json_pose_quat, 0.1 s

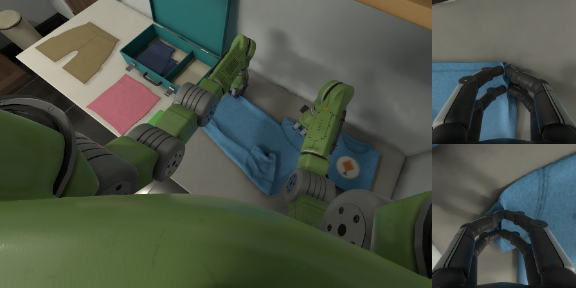R 487 -288 807, 1 -1 -100, -80 60 -2, 0, tips 18 -5 146, 18 5 145, -18 0 144, -18 -15 145. L 629 22 798, 1 0 -100, 80 -60 1, 0, tips 18 7 147, 18 -7 146, -18 -2 145, -18 14 144. Base. Camera 89 9 1512, 34 7 -94, 20 -98 0
{"right": {"position": [0.487, -0.288, 0.807], "rotation": [0.004, -0.446, 0.895, -0.008], "gripper": 0.000, "thumb": [0.018, -0.005, 0.146], "index": [0.018, 0.005, 0.145], "middle": [-0.018, 0.000, 0.144], "ring": [-0.018, -0.015, 0.145]}, "left": {"position": [0.629, 0.022, 0.798], "rotation": [0.005, 0.894, 0.447, 0.005], "gripper": 0.000, "thumb": [0.018, 0.007, 0.147], "index": [0.018, -0.007, 0.146], "middle": [-0.018, -0.002, 0.145], "ring": [-0.018, 0.014, 0.144]}, "base": [0.000, 0.000, 0.000]}

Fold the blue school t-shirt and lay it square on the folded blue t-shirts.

{"right": {"position": [0.483, -0.285, 0.821], "rotation": [0.010, -0.446, 0.895, -0.018], "thumb": [0.018, 0.019, 0.131], "index": [0.018, -0.029, 0.123], "middle": [-0.018, -0.030, 0.122], "ring": [-0.018, 0.017, 0.127]}, "left": {"position": [0.627, 0.022, 0.803], "rotation": [0.010, 0.894, 0.447, 0.011], "thumb": [0.018, -0.020, 0.131], "index": [0.018, 0.028, 0.123], "middle": [-0.018, 0.029, 0.123], "ring": [-0.018, -0.017, 0.128]}}
